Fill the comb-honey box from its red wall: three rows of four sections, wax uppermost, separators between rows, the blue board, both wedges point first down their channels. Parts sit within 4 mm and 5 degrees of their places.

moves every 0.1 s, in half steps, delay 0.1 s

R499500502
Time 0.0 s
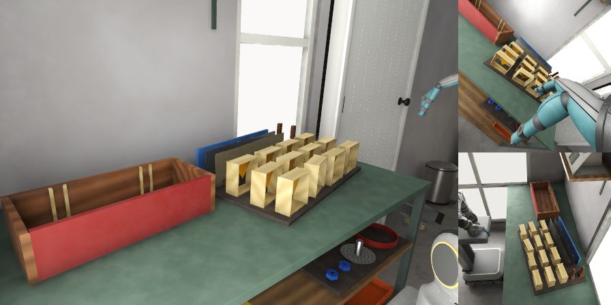C518 R621528424500600500440500580081t513490603i518589604m503590605e593505347

R499496502
R499484502e500484500
R499468502e500466500
R499448502e500450500
R499432502e499442504
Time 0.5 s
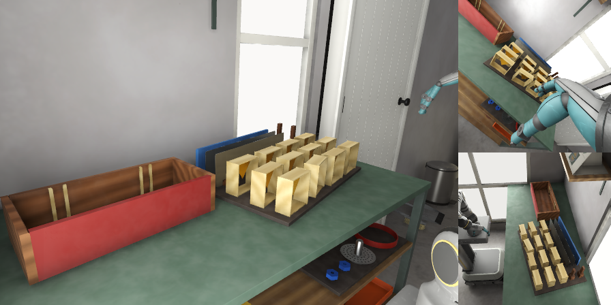C518 R621526424500600500440500580081t513490603i518589604m503590605e593503347

R499428502e501440506
R499432502e501440503
R499438502e502440501
R499440502e500440500
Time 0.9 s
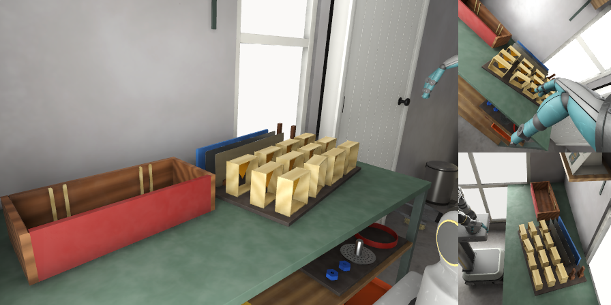C518 R621516424500600500439500580081t513490603i518589604m503590605e593494347

R499440502e500440500
R501440503e500440500
R499440502e500440500
R499446502e499440497
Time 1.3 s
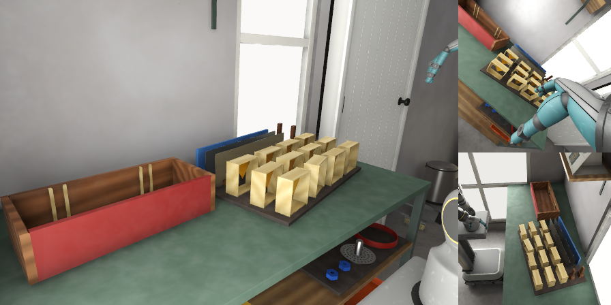C518 R621507424500600500440500580081t513490603i518589604m503590605e593485347

R499460502e499446494
hold
hold
hold
